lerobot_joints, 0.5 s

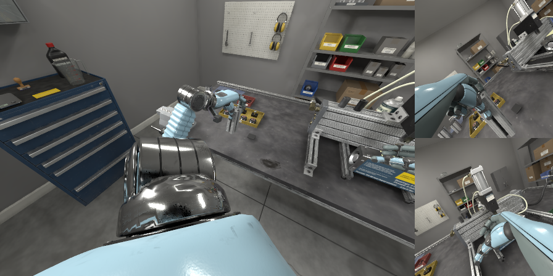R joints 68 27 -57 88 -135 31 -84, 592 215 1079, -26 86 -44, 96 26 -6, 58, tips 16 52 128, 25 126 127, 6 126 127, -11 127 122, -27 130 107. L joints -15 27 67 132 51 -78 -3, 292 560 1040, 23 12 -97, -85 -45 -26, 33, tips 16 -67 127, 25 -116 128, 6 -116 127, -9 -62 62, -21 -61 54. Torso joints 417. Camera 59 82 1380, 17 71 -68, 97 -23 0
{"right_j1.pos": 68.4, "right_j2.pos": 26.8, "right_j3.pos": -56.6, "right_j4.pos": 87.5, "right_j5.pos": -135.0, "right_j6.pos": 31.2, "right_j7.pos": -83.6, "right_grip.pos": 53, "right_thumb_x.pos": 16.1, "right_thumb_y.pos": 52.1, "right_thumb_z.pos": 127.9, "right_index_x.pos": 24.7, "right_index_y.pos": 126.1, "right_index_z.pos": 127.4, "right_middle_x.pos": 6.4, "right_middle_y.pos": 126.4, "right_middle_z.pos": 127.2, "right_ring_x.pos": -11.3, "right_ring_y.pos": 127.2, "right_ring_z.pos": 122.3, "right_little_x.pos": -27.4, "right_little_y.pos": 129.6, "right_little_z.pos": 106.5, "left_j1.pos": -15.0, "left_j2.pos": 26.7, "left_j3.pos": 67.5, "left_j4.pos": 132.1, "left_j5.pos": 51.1, "left_j6.pos": -77.7, "left_j7.pos": -3.2, "left_grip.pos": 31, "left_thumb_x.pos": 16.1, "left_thumb_y.pos": -66.6, "left_thumb_z.pos": 127.2, "left_index_x.pos": 25.2, "left_index_y.pos": -116.3, "left_index_z.pos": 127.7, "left_middle_x.pos": 6.0, "left_middle_y.pos": -116.1, "left_middle_z.pos": 127.4, "left_ring_x.pos": -9.2, "left_ring_y.pos": -61.7, "left_ring_z.pos": 61.9, "left_little_x.pos": -21.3, "left_little_y.pos": -61.0, "left_little_z.pos": 54.3, "t1.pos": 416.8}

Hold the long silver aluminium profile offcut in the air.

{"right_j1.pos": 67.9, "right_j2.pos": 21.0, "right_j3.pos": -60.8, "right_j4.pos": 74.5, "right_j5.pos": -125.0, "right_j6.pos": 10.9, "right_j7.pos": -87.7, "right_grip.pos": 53, "right_thumb_x.pos": 16.2, "right_thumb_y.pos": 52.1, "right_thumb_z.pos": 127.9, "right_index_x.pos": 24.8, "right_index_y.pos": 125.9, "right_index_z.pos": 127.3, "right_middle_x.pos": 6.4, "right_middle_y.pos": 126.6, "right_middle_z.pos": 127.2, "right_ring_x.pos": -11.3, "right_ring_y.pos": 127.5, "right_ring_z.pos": 122.3, "right_little_x.pos": -27.3, "right_little_y.pos": 130.2, "right_little_z.pos": 106.6, "left_j1.pos": -0.2, "left_j2.pos": 29.2, "left_j3.pos": 45.7, "left_j4.pos": 139.2, "left_j5.pos": 25.3, "left_j6.pos": -87.2, "left_j7.pos": 13.3, "left_grip.pos": 17, "left_thumb_x.pos": 17.4, "left_thumb_y.pos": -87.9, "left_thumb_z.pos": 122.5, "left_index_x.pos": 23.6, "left_index_y.pos": -98.9, "left_index_z.pos": 124.7, "left_middle_x.pos": 5.7, "left_middle_y.pos": -99.8, "left_middle_z.pos": 123.4, "left_ring_x.pos": -9.5, "left_ring_y.pos": -63.7, "left_ring_z.pos": 58.7, "left_little_x.pos": -20.9, "left_little_y.pos": -62.1, "left_little_z.pos": 50.6, "t1.pos": 416.9}
